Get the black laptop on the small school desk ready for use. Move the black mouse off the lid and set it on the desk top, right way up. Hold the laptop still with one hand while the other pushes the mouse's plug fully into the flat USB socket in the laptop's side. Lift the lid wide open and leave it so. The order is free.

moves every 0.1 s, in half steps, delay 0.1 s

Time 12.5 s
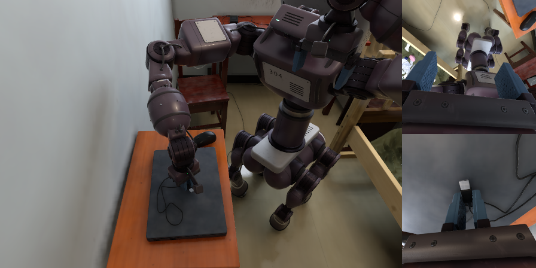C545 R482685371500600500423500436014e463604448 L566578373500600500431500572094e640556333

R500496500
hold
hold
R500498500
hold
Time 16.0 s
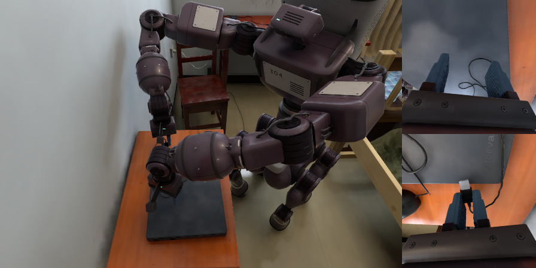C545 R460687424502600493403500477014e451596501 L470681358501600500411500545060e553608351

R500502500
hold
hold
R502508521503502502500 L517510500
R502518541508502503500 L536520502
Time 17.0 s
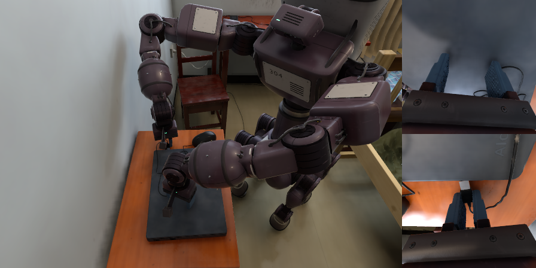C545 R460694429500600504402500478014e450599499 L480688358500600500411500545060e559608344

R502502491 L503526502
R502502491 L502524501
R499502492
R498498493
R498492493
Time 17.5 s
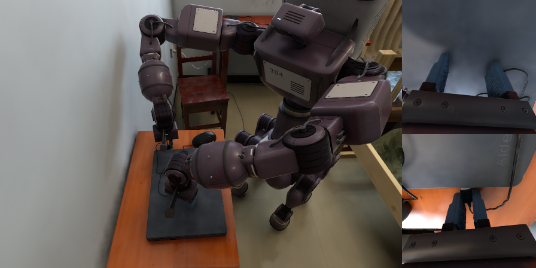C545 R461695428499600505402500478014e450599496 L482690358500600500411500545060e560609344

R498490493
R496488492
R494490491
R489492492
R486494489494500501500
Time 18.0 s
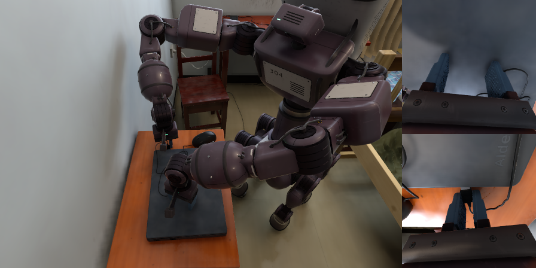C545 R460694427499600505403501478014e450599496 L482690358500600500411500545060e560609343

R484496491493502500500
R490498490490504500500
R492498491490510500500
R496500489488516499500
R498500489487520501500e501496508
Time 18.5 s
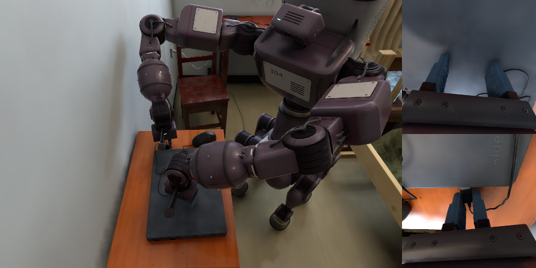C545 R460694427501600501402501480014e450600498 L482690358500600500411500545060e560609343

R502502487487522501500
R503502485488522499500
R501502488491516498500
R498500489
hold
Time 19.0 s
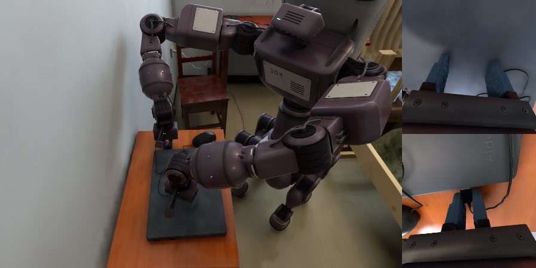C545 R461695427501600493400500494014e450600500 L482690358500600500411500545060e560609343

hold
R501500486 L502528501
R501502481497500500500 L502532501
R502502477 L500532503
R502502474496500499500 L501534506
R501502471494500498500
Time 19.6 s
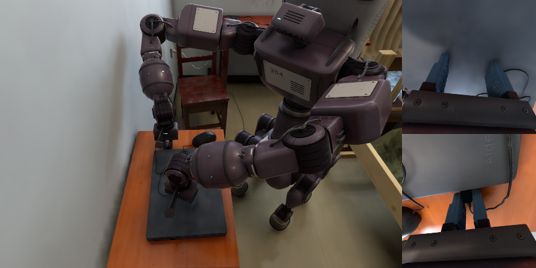C545 R461695426500600493400500496014e450600499 L482690358500600500411500545060e560609344

R501502468493498500500 L501536508
R502502467 L500536510
R503502470 L501536513
R504502468494498498500
L501538513
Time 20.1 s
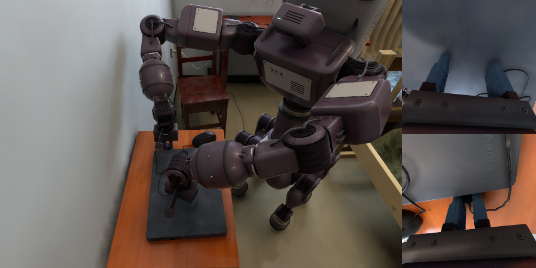C545 R461695424500600492400499496015e450601498 L482690358500600499411500545060e560609344

hold
R503500470
hold
R502500474 L500536510
R501500486497498500500 L501534506
R500500493 L502532504
R500500500500500500500 L502532501
R500500503
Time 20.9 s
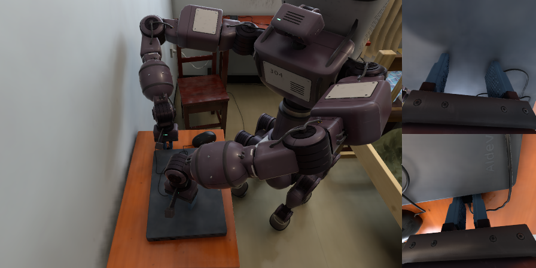C545 R461696424500600492400499495014e450601499 L482690358500600500411500545060e560609343

R499500504
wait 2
R499500502501500498513
R500496500 L502526501
R500472503 L503500500
R503448502499500502500e504466518 L510474497500504500492
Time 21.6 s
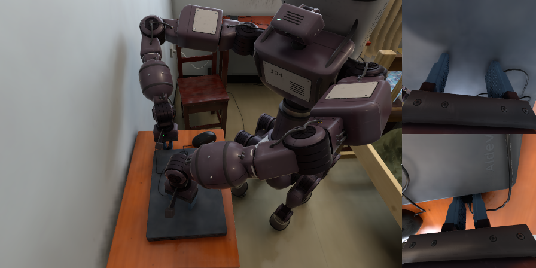C545 R461695424500600493400500495021e450601499 L482690358500600500411500545060e560609343

R526438489501500513500 L534458490497524508500
R555448473502500524500 L561460481491546516483
R578476458502500534500 L586488471489560519500
R581498450502502538500 L590504469487566521486e597466440
R584504447502502541500 L593506469485568521500e603470444
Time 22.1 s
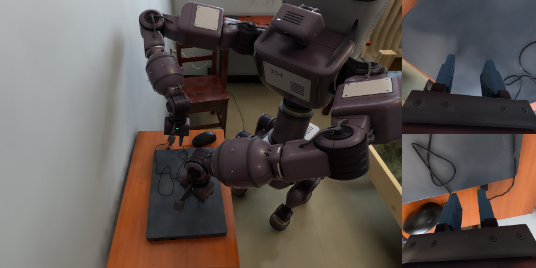C545 R472683418482598493402481495027e451594494 L495683354489599495430495571036e572600334

R586500447502502541500 L594500470485570521490e608474451
R589500446502502541500 L596504471485568521500e614484457
R589504446502502541500 L590510472487566521497e610492465
R586502447504502542500 L571524478491552516500
R588500448504502542503e589522349 L548536486492536511500
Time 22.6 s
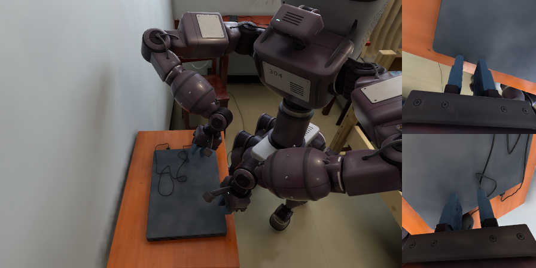C545 R492682406451587494413451497027e458597458 L516683347468595496478497597020e600594321

R586500447502502541500e604518358 L519550494496520505500
R582504449502502538500e621498366 L502554497
R561520461502502531500e614494393 L496538499
R535538473502500521500e590502425 L498518499
R509548487500500510500e547518463
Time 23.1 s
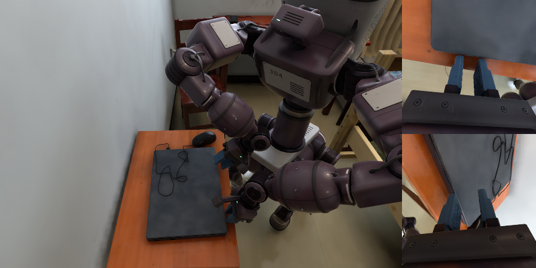C545 R513683392423563496437423497030e485599424 L522692345463593499495499600020e605599319

R496548495e518528486
R491532498
R496516502501500498500
hold
hold
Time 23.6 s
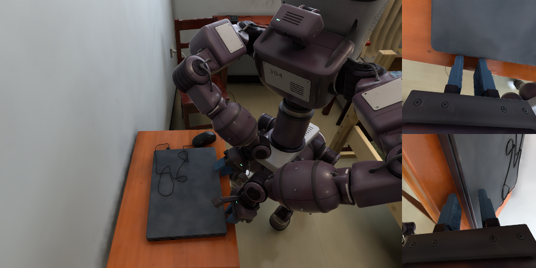C545 R512690391421561496439421497030e491603419 L522692345463593499495499600020e605599319

R500502500
hold
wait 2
L500504500
hold
hold
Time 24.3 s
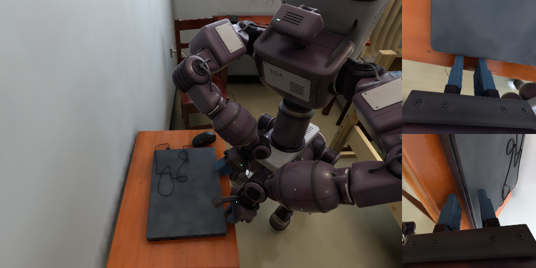C545 R512691391421561496439421497030e491603419 L521693345463593499495499600020e605599319

hold
R498502499
R494502498
R491502498 L494502498
R491502498 L488502499
R493500500 L487504501
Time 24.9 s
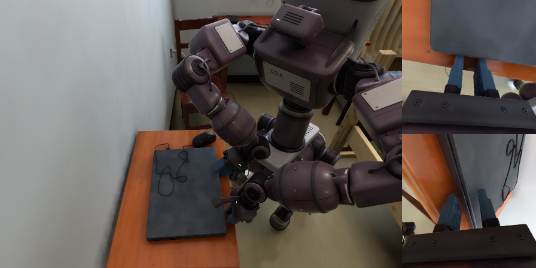C545 R512691391421562496439421497030e490603419 L521693345463593499495499600020e604599320

R493500500 L486506499499500502500
R490502500 L486508499
R490502500 L488508499
R490502500 L488514499
R488500499 L490518500
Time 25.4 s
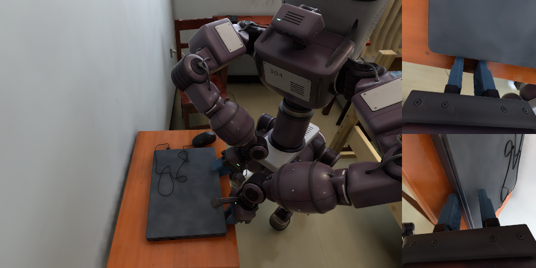C545 R510691391421562496439421497031e489603420 L521694345463593498495500600020e603600320

L490520500
hold
hold
R491498498
R491494498
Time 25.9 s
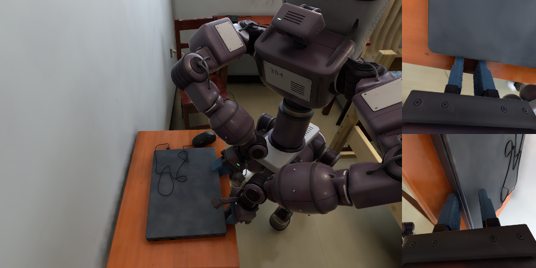C545 R510690391422562496438422496031e489603420 L521694345462592499495499600020e604601320

R491490498
R491488498
R491486498
R491484498
R494476498
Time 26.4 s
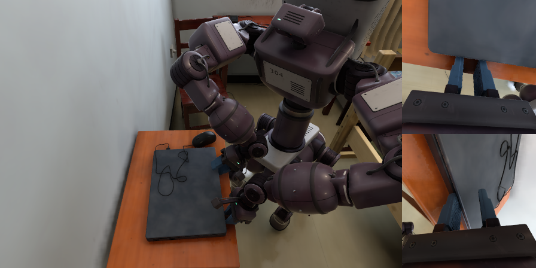C545 R510688391422562496438421497031e488601421 L521694345462592499495499600020e604601319

R492468497
R492468497
R491470498
R492478497
hold
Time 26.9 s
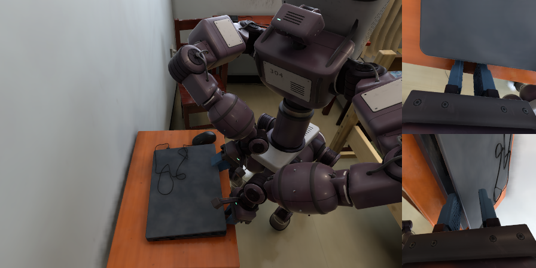C545 R509683391422562496438422496031e487596422 L521694345462592499495499600020e604601319

R494496498
hold
hold
R490472497
R482444497
R472422497
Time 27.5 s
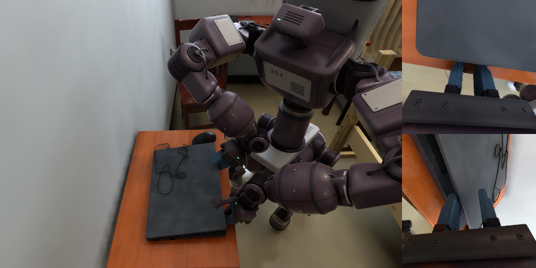C545 R509680391422562496438422496032e486594423 L521694345462592499495499600020e604601319

R464420496e482428534
R450414493499500504500
R439412492498500506500
R428412494497500510500
R418416494499500514500
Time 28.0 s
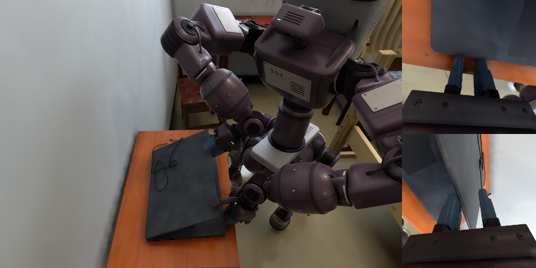C545 R501659390421561496439421496031e482578432 L521694345462592499495499600020e604601319

R409424492500500517500
R404430492499502519500e485450551
R397438491499500519500e485458551
R394442492499500519500e483468550
R389452493499500519500e481480546
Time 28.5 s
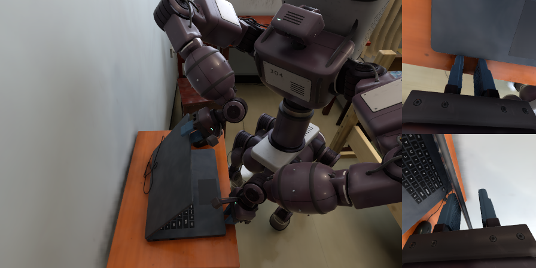C545 R481640389414551496449414497031e477565445 L521694345461592499495499600020e604601319

R384464492499500519500e482484541
R383476491499500519500
R383484491499502519500
R383494491499502519500
R384504492499500519500
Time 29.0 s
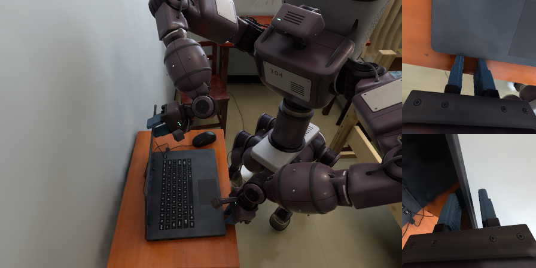C545 R455631388407537495463407498031e472562455 L521694345461592499495499600020e604601319

R400512494499500514500
R419516495499500512500
R436518495e492518497
R442522497499500504500e494518495
R446522495499500504500
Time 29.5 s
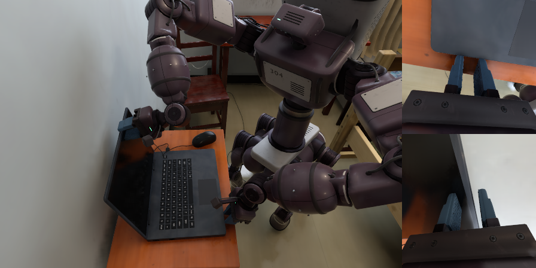C545 R434633387404527495473404498030e468567457 L521694345462592499495499600020e604601319

R451522496501500506500
R467516498
hold
hold
hold
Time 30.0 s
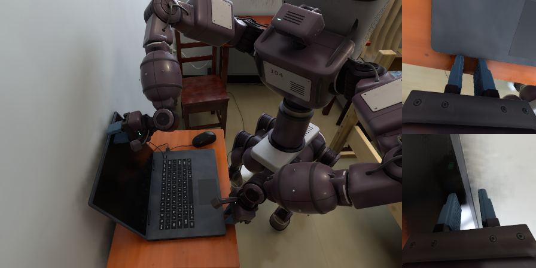C545 R426635386403524495476403499030e467570456 L521694345462592499495499600020e604601320

R517496500
R546486504500502500510 L494516498
R579480511500500500500 L501494498
R595482520500500500532 L509466494501500496519
R601488535e520468497 L514436471500500490500
R603488546502500501529e521470495 L518420449501500486540
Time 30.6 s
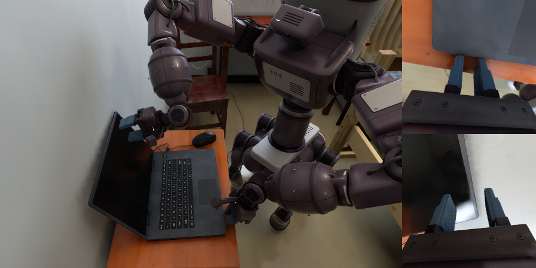C545 R439633388403524495476403499054e469566456 L521692344463593499495499600020e605599319

R599498548e519478491 L515424429501500481540
R590508544501502498517 L511436421504500478540
R573508536 L505438419502500477540
R556502529 L506436425503500480540
R531500515 L507448443501502486533
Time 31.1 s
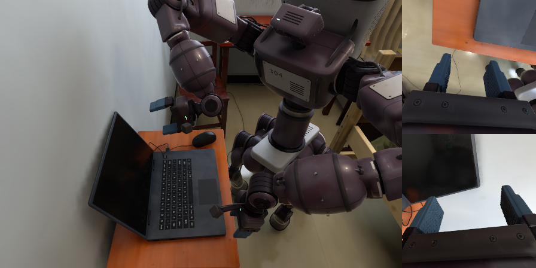C545 R463631399403524495476403499093e473561455 L524673327478597499495499600060e611587320

R511504506 L504468461501502488500e509518494
L503486472e513540489
L502496484501498496500e512534491
L502498494498498499500
hold
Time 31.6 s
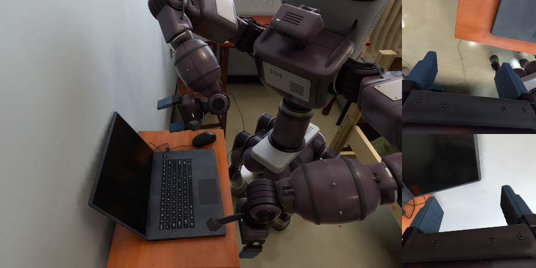C545 R466631401403525495476403499093e474561454 L525665317486599500496499600093e614591319

hold
hold
hold
R500502500
R501504498
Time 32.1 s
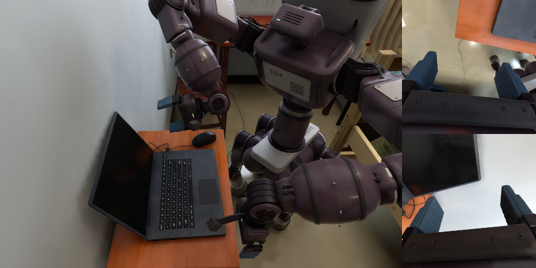C545 R467631401403524496476403499093e474561454 L525665317487599500495500600093e614591319

hold
hold
hold
hold
hold
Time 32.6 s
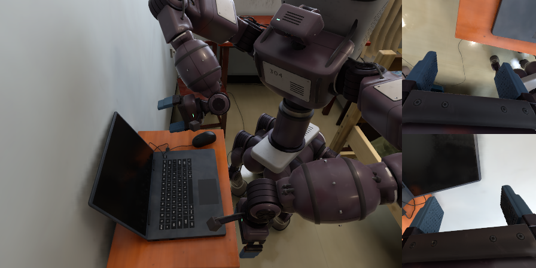C545 R467631401403524495476403499093e474561454 L525665317487599499495500600093e614591319

L500502500
hold
hold
hold
hold
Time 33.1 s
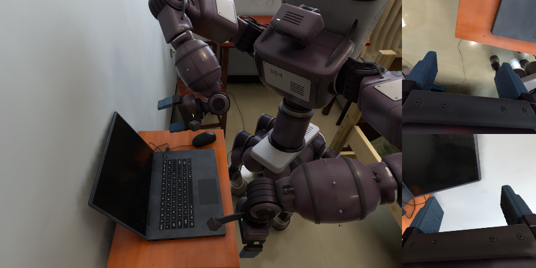C545 R467631401403524495476403499093e474561454 L525665317487599499495500600093e614591319

hold
hold
hold
hold
hold
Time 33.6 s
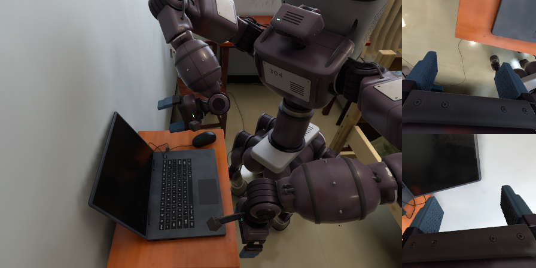C545 R467631401403524495476403499093e474561454 L525665317487599499495500600093e614591319

done
